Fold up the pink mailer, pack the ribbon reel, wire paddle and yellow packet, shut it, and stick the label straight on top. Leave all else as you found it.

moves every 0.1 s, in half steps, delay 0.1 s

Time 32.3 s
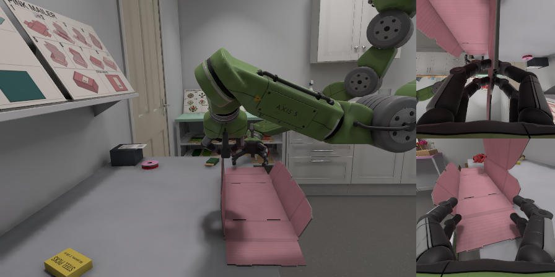C512 R540576490473524407404499528099t518442646i518557647m482557647r482442647e608524504 L514539406506564576400499508000t518517643i518504641m482504641r482517644e584521364

R500496496503498498500t500503500i500499499m500498499r500503500
R501474481523488496500t500509500i500493499m500493499r500508500 L505512502
R503448464544478493500t500512500i500489500m500489500r500512500
R503432448558474493500i500488500m500487500r500512500 L505514502
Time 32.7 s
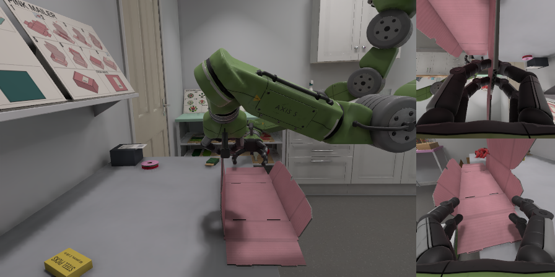C512 R539573488478534409403499523089t518448647i518553646m482553646r482447647e609524501 L514539406506564576400499508000t518517643i518504641m482504641r482517644e584521364

R504434438560476492500t500506500i500488500m500487500r500512500
R507446423562482492500t500504500i500488500m500488500r500512500 L504516500
R508458408563490494500t500504500i500488500m500488500r500512500
R512468395562496495500t500506500i500495500m500495500r500505500e539504418
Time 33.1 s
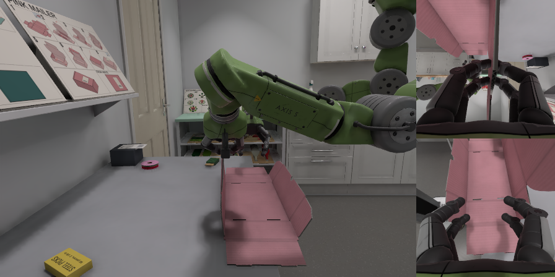C512 R541562475492571430400497508066t518456647i518539647m482538646r482462647e614519487 L514539406506564576400499509000t518517643i518504641m482504641r482517644e584521364

R517474387561500498500t500509500i500495500m500495500r500505500e540508425 L505516502
R529486385552502503500t500501500i500498500m500498500r500502500e548516434 Le499504503
R541496390543504510500t500506499i500487498m500487498r500513498
R550504394535504513500t500502500i500498500m500498500r500502500
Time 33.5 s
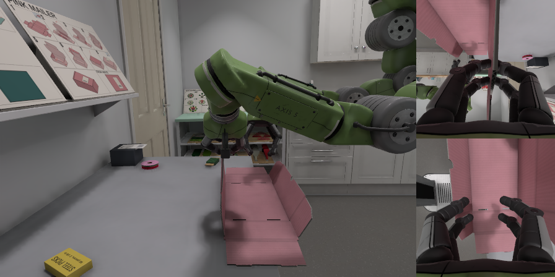C512 R546559453491593464400493507055t518462647i518533647m482532646r482467647e623521471 L514539406506564577400499509000t518517643i518504641m482504641r482517644e584521364

R554508396529504518500t500505500
R557516397519506526500i500499500m500499500r500501500
R558528403510508534500t500503500i500502500m500502500r500498500
R541552422502508531500
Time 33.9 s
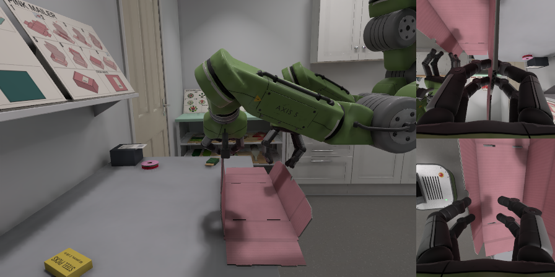C512 R556561432475595483403476509046t518467646i518529646m482528646r482471646e638527465 L514539406506564577400499509000t518517643i518504641m482504641r482517644e584521364

R516570443497504523500
R481550470496500505500
R453516490498496488500
R436494500497494474500
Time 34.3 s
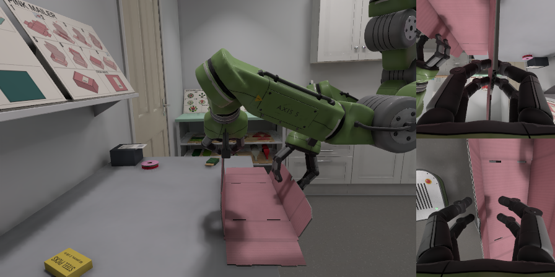C512 R557571422464592483407466512046t518469646i518531646m482530646r482469646e647533467 L514539406506564576400498509000t518517643i518504641m482504641r482516644e584521364

R433492503496492465500
R440494504498494471500
R450500505498496480500i500499500m500499500r500502500
R459508505499498487500t500505499i500494499m500494499r500509499
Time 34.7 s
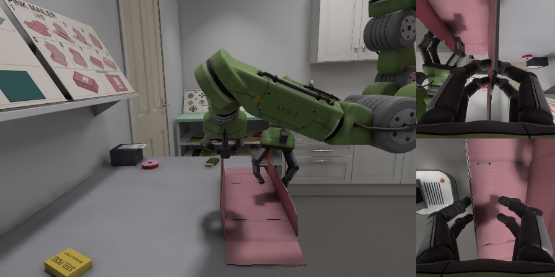C512 R545571422485597480401486508047t518468647i518531646m482530646r482467647e627528460 L514539406506564577400498508000t518517643i518504641m482504641r482517644e584521364

R461510504499498489500t500508499i500488498m500489498r500515497
R465514504500498491500t500508498i500488497m500488497r500517496
R469516502501498493500t500504499i500494499m500494499r500512497
R473520501500498496500t500503500r500509499
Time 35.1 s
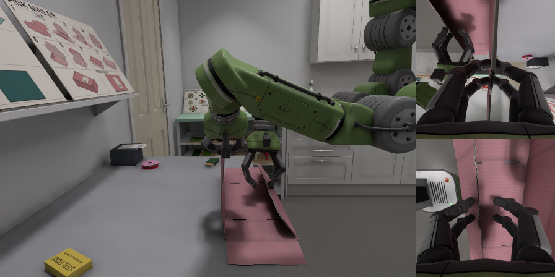C512 R538573422493598480400495506029t518475645i518520644m482520644r482471646e616524458 L514539406505564576400498508000t518517643i518504642m482504641r482517644e584521364

R476516502499498498500t500494502i500511503m500512503r500497501
R480500505e478502498 Le500500500
R487498505500500500500t500494501
R493500504t500497500i500504500r500507500
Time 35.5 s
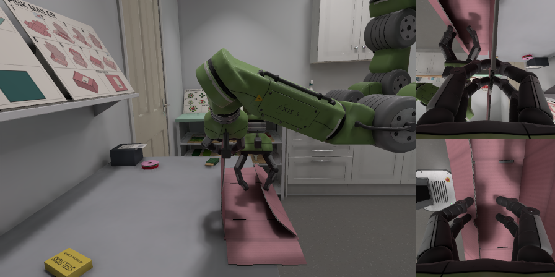C512 R534573423496598480400497505043t518470647i518528647m482529646r482462647e610522457 L514539406505564577400498508000t518517643i518504642m482503641r482517644e584521364

Rr500510500
Rr500512499
R501500502500500500500r500514499 L501500502500500500500
Rr500515498
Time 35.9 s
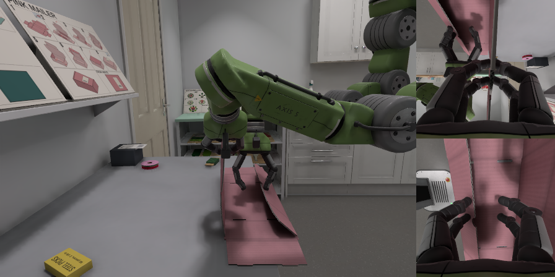C512 R534573423497598480400498506047t518468647i518531646m482531647r482461648e609522457 L514539406505564576400498508000t518517643i518504642m482504641r482517644e584521364

Rt500501500r500515498
Rr500513497
Rr500513497 Lt500487495m500521485r500472487
Rr500513497
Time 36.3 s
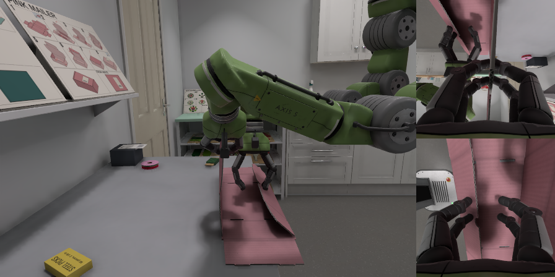C512 R533573423497598480400499506046t518469647i518531646m482531647r482468647e609522456 L513539406505564577400498508000t518517643i518504642m482503641r482517644e584521364

hold
R498498501 L504506500
R496492500500498504500r500508499 L507514496500502496500
R495476507498498505500 L507520496
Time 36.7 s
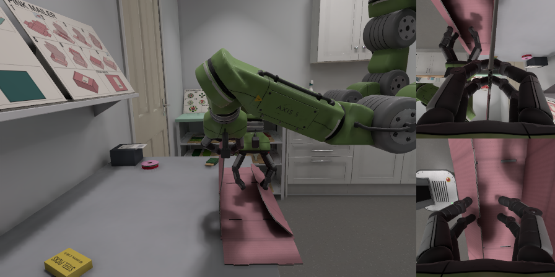C512 R533573423497598480400498506046t518469647i518531646m482531647r482472646e609522456 L514539406505564577400498508000t518517643i518504642m482503641r482516644e584521364

R495454516496500505500r500506499
R499444539492500502500r500504500 Lt500486494i500521485m500520486r500472486
R510450570489500501500r500502500
R516466594480500502500r500494501
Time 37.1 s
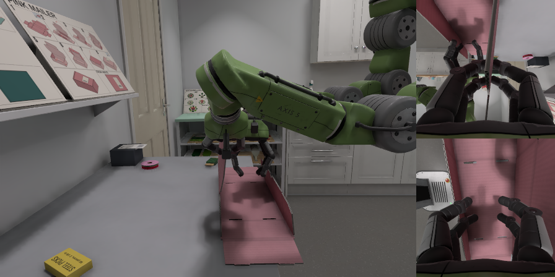C512 R533564428495597476400496505046t518469647i518531646m482531647r482477645e609520458 L514539406506564577400498509000t518517643i518504642m482503641r482516644e584521364

R516478606470500501500r500492501
R514488609463500500500 L505518497
R512494610460500502500
R511500609458500503500
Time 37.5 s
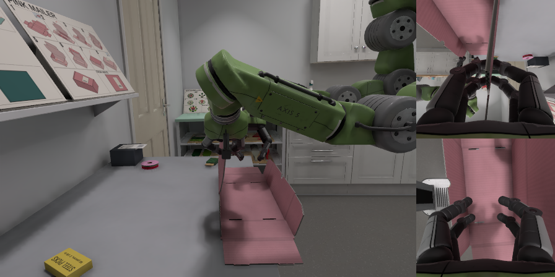C512 R536559449493589456400496507046t518469647i518531646m482531647r482470646e614519469 L514539406506564577400498509000t518517643i518504642m482503641r482516644e584521364

R511506609455500502500e490500563
R512516606452498500500e479500569
R511532602445498501500
R508544592442504503500
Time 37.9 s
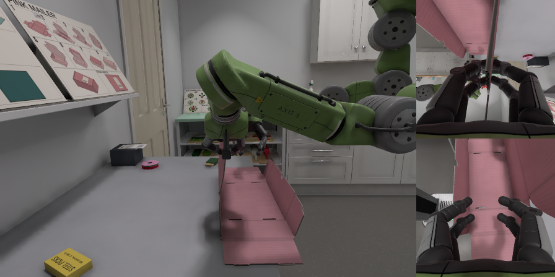C512 R538561471493570429400497507046t518469647i518531646m482531647r482470646e613519482 L514539406506564577400498509000t518517643i518504642m482503641r482516644e584521364

R508552583441510506500
R509558569447520507500
R509564552451530507500
R508554530465530504500
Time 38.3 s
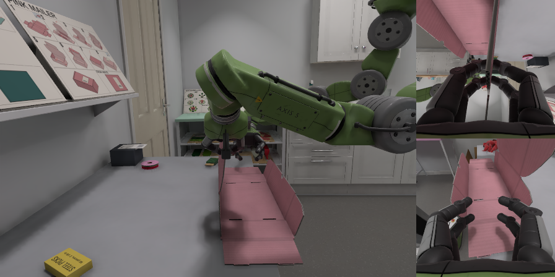C512 R539571487483535408402498517046t518469647i518531646m482531647r482470646e607520499 L514539406506564577400498509000t518517643i518504642m482503641r482516644e584521364

R503528510
R499508498497506499500
hold
hold
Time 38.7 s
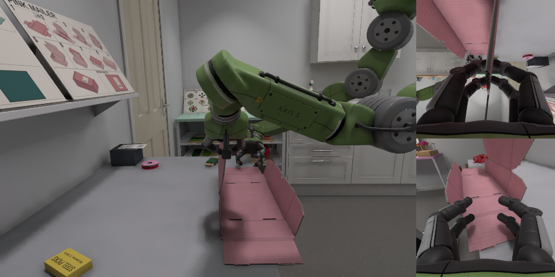C512 R539576490473523407404500528046t518469647i518531646m482531647r482470646e608524504 L514539406506564577400498509000t518517643i518504642m482503641r482516644e584521364

R501500497
hold
hold
R500500496
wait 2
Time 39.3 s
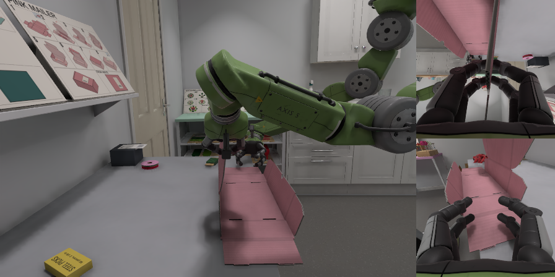C512 R540576490473524407404500528046t518469647i518531646m482531647r482470646e608524504 L514539406506564577400498509000t518517643i518504642m482503641r482516644e584521364

R500498496
hold
R501498497i500501500m500501500r500499500
Rt500489502i500511502m500511502r500488502
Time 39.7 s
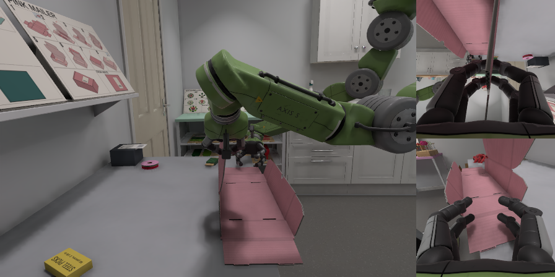C512 R539576489473524407404500528046t518469647i518531646m482531647r482470646e608524503 L514539406506564577400498509000t518517643i518504642m482503641r482516644e584521364

Rt500465500i500535500m500535500r500465500
Rt500445490i500552492m500552492r500448492
Rt500445480i500558481m500558481r500442481
Rt500464481i500541481m500541481r500459481
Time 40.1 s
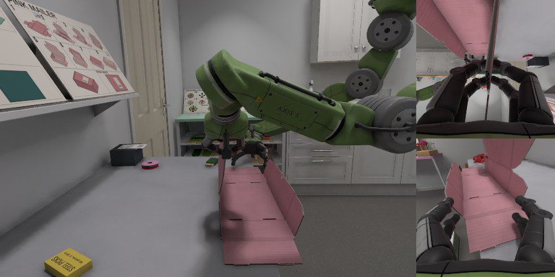C512 R540576490473524407404500528126t518424643i518572645m482572645r482429645e608524503 L514539406506564577400498509000t518517643i518504642m482503641r482516644e584521364

Rt500484488
Rt500494495i500507494m500507494
Rt500495494
hold
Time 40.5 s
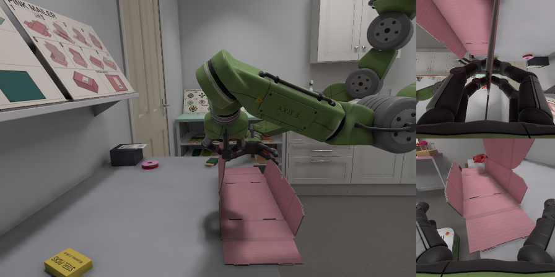C512 R540576490473524407404500528126t518400629i518602629m482602629r482398629e608524503 L514539406506564577400498509000t518517643i518504642m482503641r482516644e584521364

R499500494500498500500
R490502478500496500500 L501516497
R484504459501496502500 L498516497
R486504439 L495514496
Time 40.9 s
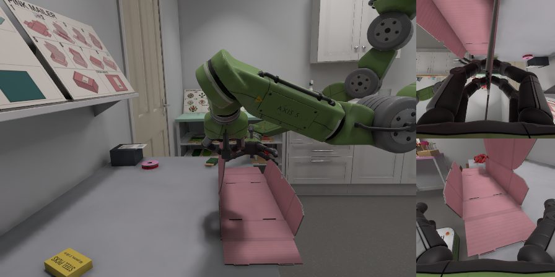C512 R538576487474524406404500526126t518399627i518602629m482602629r482398629e607524503 L514539406506564577400498509000t518517643i518504642m482503641r482516644e584521364

R488502431500498500500 L495514496
R469498449
R447498470500498500500 L502514496498502497500
R455500473500488500500
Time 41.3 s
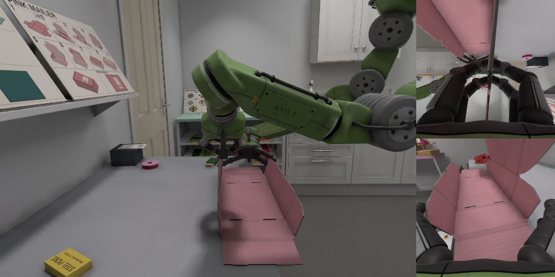C512 R533577476476524406403499525126t518399627i518602629m482602628r482398629e607527497 L513539406506564577400499509000t518517643i518504642m482503641r482516644e583520364

R479500463500476500500
R498500471502480499500e460482502
R501498486
hold
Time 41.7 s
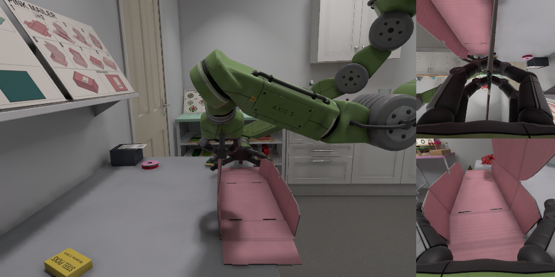C512 R529577471488524404401500513126t518399627i518602629m482602628r482397628e594521499 L512539406507564577400499509000t518517643i518504642m482503641r482516644e583520364

Rr500501500
hold
hold
Rt500503503i500497503m500496503r500502502
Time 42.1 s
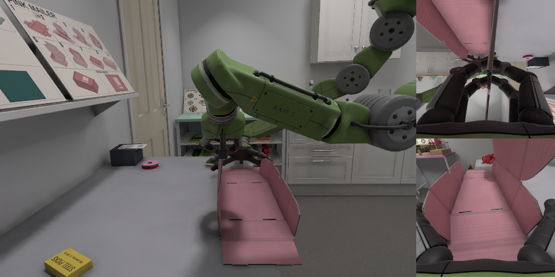C512 R530577471487524404401500513126t518399627i518602629m482602628r482400630e595521499 L513539406507564577400499509000t518517643i518504642m482503641r482516644e583520364

Rt500512510i500488509m500487510r500510508
Rt500520516i500478515m500478515r500520514
Rt500522516i500476515m500476515r500524515
Rt500517511
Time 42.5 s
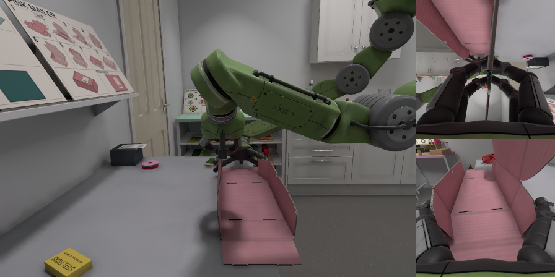C512 R530577471487524404401500513126t518411638i518588640m482588639r482412640e595521499 L513539406507564577400499509000t518517643i518504642m482503641r482516644e583520364

hold
Rt500508504i500493503r500507503
Rt500509503i500494502
Rt500510504i500494502r500507502
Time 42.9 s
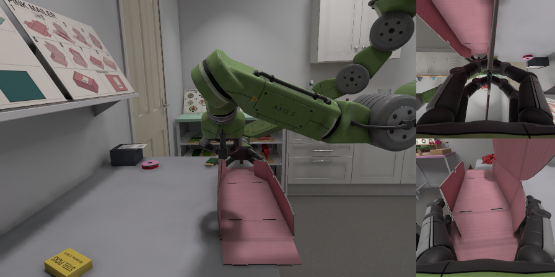C512 R530577471488524404401500513126t518421645i518576646m482575647r482423646e595521499 L513539406507564576400499509000t518517643i518504642m482503641r482516644e583520364

Rt500510503r500507502
Rt500510503
Rt500510503r500507502
R501500497509498500500t500504502i500499500m500494500r500503501
